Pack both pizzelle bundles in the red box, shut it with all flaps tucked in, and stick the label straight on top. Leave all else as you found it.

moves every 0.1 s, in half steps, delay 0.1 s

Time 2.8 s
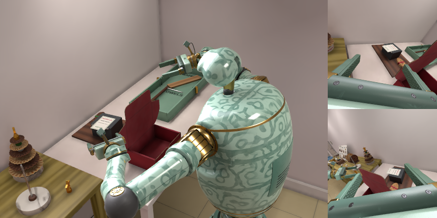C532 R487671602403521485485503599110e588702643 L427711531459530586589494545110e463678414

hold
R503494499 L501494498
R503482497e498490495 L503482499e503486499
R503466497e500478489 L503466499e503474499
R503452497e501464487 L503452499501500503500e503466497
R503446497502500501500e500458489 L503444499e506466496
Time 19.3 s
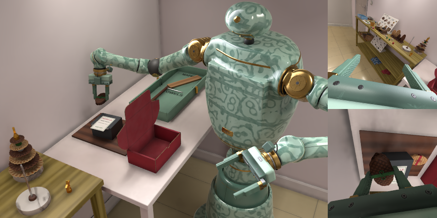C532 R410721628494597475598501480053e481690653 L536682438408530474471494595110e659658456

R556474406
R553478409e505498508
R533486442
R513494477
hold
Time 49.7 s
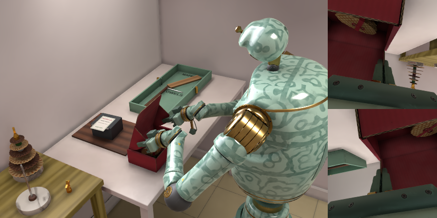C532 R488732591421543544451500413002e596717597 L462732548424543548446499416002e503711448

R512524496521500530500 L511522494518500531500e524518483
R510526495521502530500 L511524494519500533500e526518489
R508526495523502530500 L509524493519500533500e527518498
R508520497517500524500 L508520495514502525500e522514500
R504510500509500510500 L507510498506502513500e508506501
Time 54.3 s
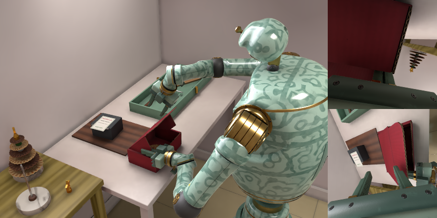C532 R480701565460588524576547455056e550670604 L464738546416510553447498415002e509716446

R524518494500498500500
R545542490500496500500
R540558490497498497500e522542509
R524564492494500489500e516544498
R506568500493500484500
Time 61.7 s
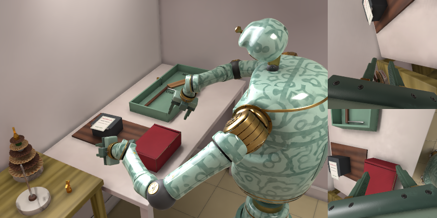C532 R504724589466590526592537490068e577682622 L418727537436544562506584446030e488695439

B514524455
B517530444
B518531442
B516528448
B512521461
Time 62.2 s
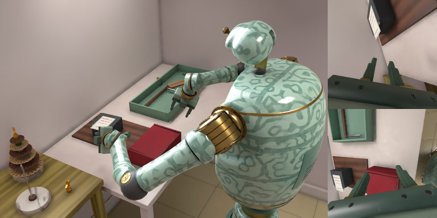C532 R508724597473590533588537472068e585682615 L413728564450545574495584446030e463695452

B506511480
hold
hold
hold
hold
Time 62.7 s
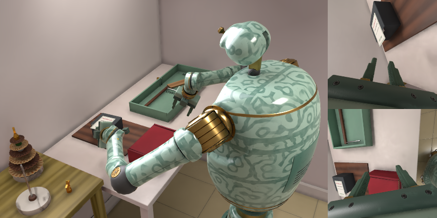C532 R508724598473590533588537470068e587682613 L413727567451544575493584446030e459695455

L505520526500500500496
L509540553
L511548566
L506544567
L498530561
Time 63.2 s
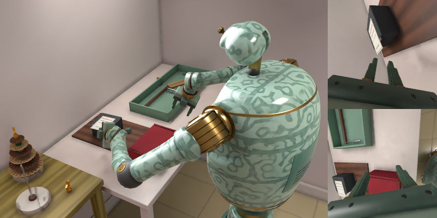C532 R508724598473590533588537470068e587682613 L414737579451545575494584446026e464700470

L488516558
L484506547
L485500533500498500494
L492492516
L498488506500500500493
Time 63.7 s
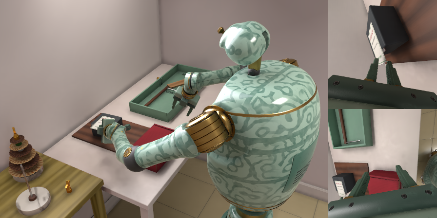C532 R508724598473590533588537470068e587682613 L411739590451545575494584446020e467697484

hold
hold
hold
L501498498500500500495
hold
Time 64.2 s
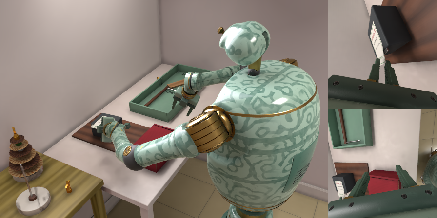C532 R508724598473590533588537470068e587682613 L411738590451545575494584446007e466696484

L500498500500500500497
hold
L500500500500500500497
hold
hold
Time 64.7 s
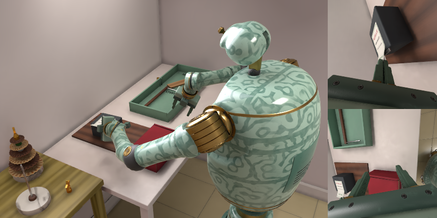C532 R508724598473590533588537470068e587682613 L412736591451543576494585447001e466697484

hold
R495502502507486498460 L499494497
R492504505515472495460 L500476500e483482493
R492504505517466494460 L501454503e476474491
R492502503517466496472 L502438505e477472493
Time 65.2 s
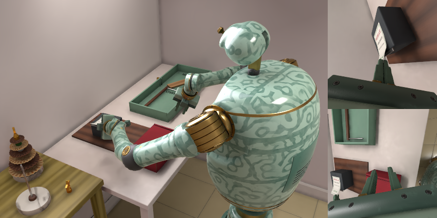C532 R507724599470588536592536488017e587682613 L411732591451544575494584446000e464694482

R492502503517468496500 L505434508
R492504505517468496500 L510436506
R492504505517466494500 L534446490502502501500
R492504503517466496500 L563460471504504501500
R490502503519468496500 L582480459506506502500e504532435
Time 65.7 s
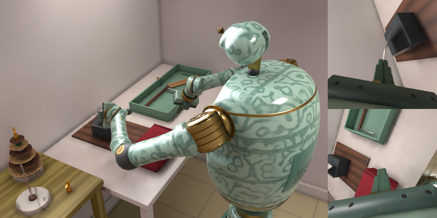C532 R504726600462584539592531522000e589683614 L419717589452543576493585447000e461693476

R490504503517468496500 L590498456507506503500e513538434
R490504505517468496500 L592508456509508504500e520542437
R492504505517466496500 L595510455509508504500e526544439
R492502503517466496500 L593510455507508503500e528540444
R492502503517468494500 L593510455508508501500e532538446
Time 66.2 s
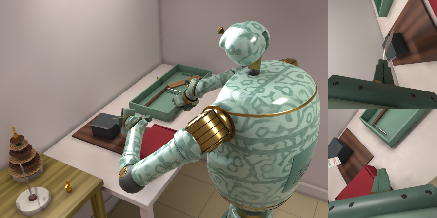C532 R502727601453579539582522554000e591682614 L443718577456537582487588454000e466703459

R490504503517468494500 L595510455508508501500e536536447
R490504503517466496500 L593510455507506503500e539534451
R492504503517466496500 L593508455509506504500e542532452
R492504503517468496500 L593508455509508504500e545530451
R490504503517468496500 L593510455507508503500e547526452
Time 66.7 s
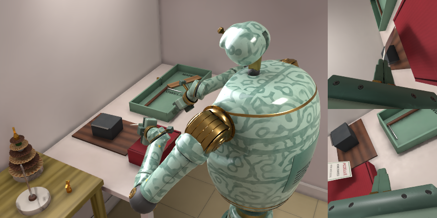C532 R499728602445576536562507578000e593680616 L467720565460530587482590461000e476712446

R491502501515470495500 L585508458507506503500e545522457
R496500500510480497500 L555504474
R500500500 L521502491502502501500
hold
R500500500
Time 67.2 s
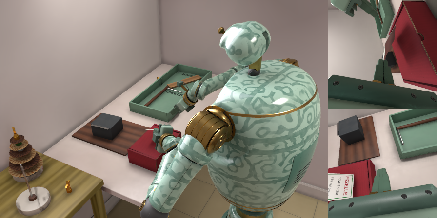C532 R498729602442574533550500587000e594679616 L479722559463526589480591465000e482715440

L500498500502502501500
L497500501506506511500
L495502502513512522500
L495502502517514528500
L496500500517514528500
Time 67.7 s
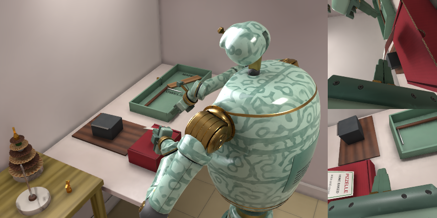C532 R498729602442574533550500587000e594679616 L478722559466514593465590474000e483715437

L500502500509510516500
hold
L500498500
hold
L500498500502500501500
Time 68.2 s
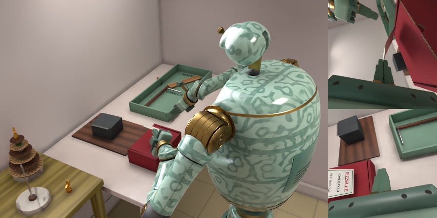C532 R498729602442574533550500587000e594679616 L478722560470508595458588479000e484715435

hold
R494500489 L501502498500498500500
R483502467 L500508496499494497500
R474504451 L500516496
R472504446 L499524497
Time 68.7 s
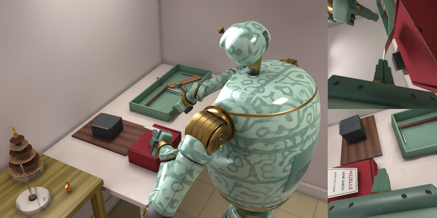C532 R494729595442574533550500587000e589681615 L477724559467508594459589478000e486716435

R471506448 L498532495499498497500e527514496
R471508448 L495534490497496492500e525510490
R473508449 L495536485494494489500
R473508449 L492532486491492486500
R471510448 L495532490489492483500
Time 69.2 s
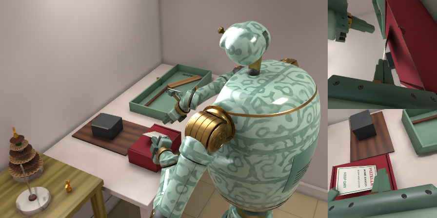C532 R487731583442574533550500587000e577685608 L476733557464515592467590473000e491718434

R470512450 L497532492490490481500
R472514450 L498526495491492486500
R474516451 L499512497
R478522462
R490534481
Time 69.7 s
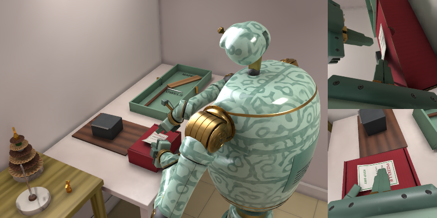C532 R479736570442574533550500587000e566690599 L475738555461524589477591466000e491718434

R500538494
R502530501
R502518501
hold
hold
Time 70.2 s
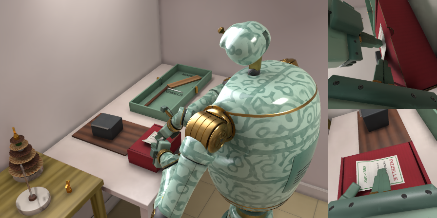C532 R479741570441574533550501587000e567692597 L475738556461524589477591465000e491718434

R502508501
hold
L502494501503500499514
L503488503
L502488501
hold
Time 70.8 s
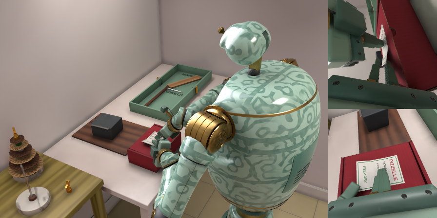C532 R479741570441574533550501587000e567692597 L476737556461523589478592466014e491718435

L495494492
L490488481
L491484469e482480469
L498482454
R502502501 L498478445500500500526
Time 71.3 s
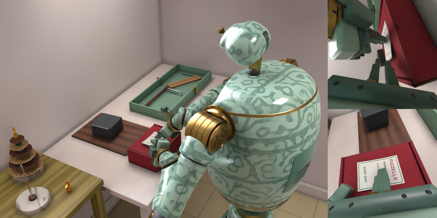C532 R479741570441574533550501587000e567693597 L474733549461523589478592466014e488715428

R500492500 L487470439
R499484497 L479466438e492458437
R497482492 L475464437500500500500e499456437
R497490492500500500529 L481472450e504464450
R497500492 L492486477e504484478
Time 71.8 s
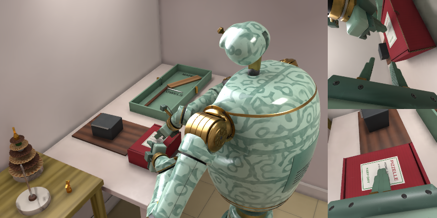C532 R479739569442574533550500587000e566692597 L470726534462524589478591466040e487704412

R498512495
R499520497
R501518498
hold
R503500499501500498500
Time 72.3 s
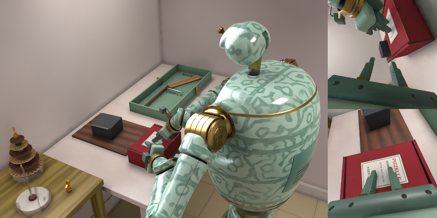C532 R478742568441574533550500587029e565693596 L469725533461524589478591466040e487704412

R502490501
R500482500
R500482500
R501492498500500500540
R500502500500500500540
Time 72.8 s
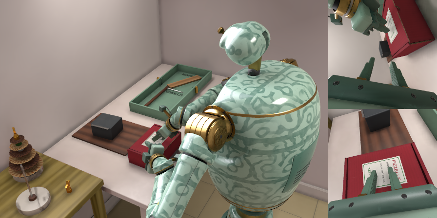C532 R478739568442574534550500587037e565692596 L469725533461524589478591466040e487704412

R500510500500500500540
R502518501
R502518501
hold
hold
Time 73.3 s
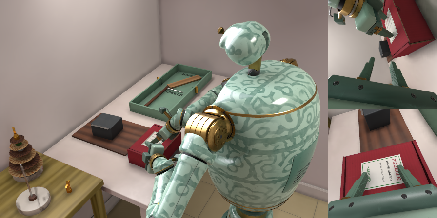C532 R478742568442574533550500587077e565693596 L469725533461524589478591466040e487704412

hold
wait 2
R500496500
R504480501
R515450506
R534426511
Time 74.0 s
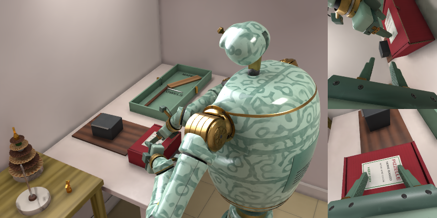C532 R480735569442574533550500587077e566691598 L469725533461524589478591466040e487704412

R559432521
R577452528
R590466533
R588474532
R556484522
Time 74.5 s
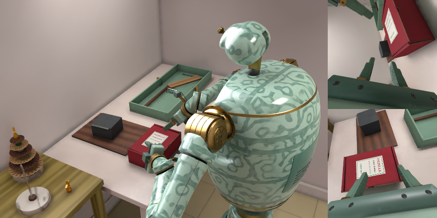C532 R501724576442574533550500587077e581687609 L469725533461524589478591466040e487704412

hold
R502500501
hold
hold
hold
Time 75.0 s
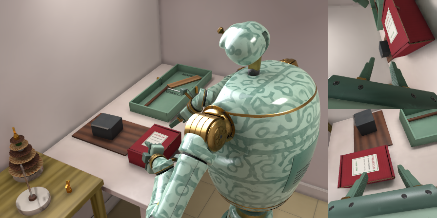C532 R502724576442574533550500587077e584686610 L469725533461524589478591466040e487704412

hold
R502502501
hold
hold
hold
hold
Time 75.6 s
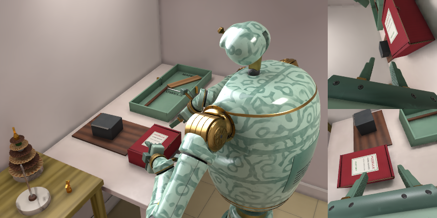C532 R502724577442574534550500587077e584686610 L469725533461524589478591466040e487704412

hold
hold
hold
hold
hold
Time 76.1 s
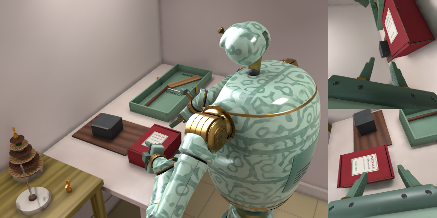C532 R502724577442574534550500587077e584686610 L469725533461524589478591466040e487704412

done
